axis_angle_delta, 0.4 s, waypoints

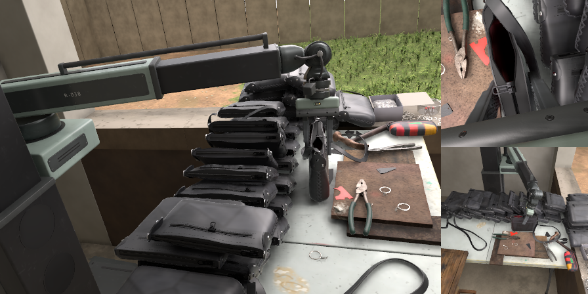R 202 -790 111, -30 -1 -95, -7 100 1, 45. Camera -729 -875 625, 83 33 -45, 29 -94 -15

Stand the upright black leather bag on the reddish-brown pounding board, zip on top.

position: 0.0 0.0 0.7; rotation: -0.66 -0.12 0.74 0.2; gripper: 3.5
